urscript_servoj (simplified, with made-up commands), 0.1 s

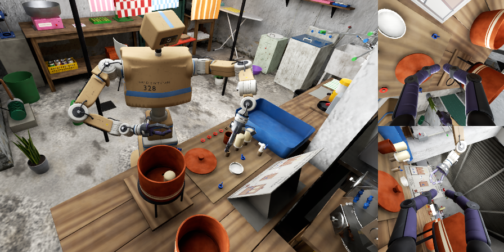R joints 61 38 -112 111 46 8 73, 394 -6 206, 41 88 25, 20 -36 91, 15, tips 0 -16 146, 0 16 146. L joints 114 33 -111 66 -58 28 -85, 578 251 207, 31 -39 -87, 70 -52 49, 5, tips 0 12 144, 0 -9 144. Torso joints 459. Base. Camera 1159 -152 907, -72 24 -65, 25 96 9
right: servoj([1.0647, 0.6716, -1.9620, 1.9431, 0.7996, 0.1314, 1.2721])
right: rq_move(225)
right: set_thumb([0.000, -0.016, 0.146])
right: set_index([0.000, 0.016, 0.146])
left: servoj([1.9911, 0.5728, -1.9460, 1.1480, -1.0064, 0.4933, -1.4907])
left: rq_move(245)
left: set_thumb([0.000, 0.012, 0.144])
left: set_index([0.000, -0.009, 0.144])
set_torso([0.459])
set_base([0.000, 0.000, 0.0000])

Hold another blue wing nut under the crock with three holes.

right: servoj([1.2196, 0.7038, -2.0379, 1.8817, 0.7432, 0.2257, 1.0397])
right: rq_move(222)
left: servoj([1.8912, 0.5890, -1.8646, 1.1204, -0.9873, 0.4219, -1.2536])
left: rq_move(225)
left: set_thumb([0.000, 0.016, 0.146])
left: set_index([0.000, -0.015, 0.146])
set_base([0.000, 0.000, 0.0001])
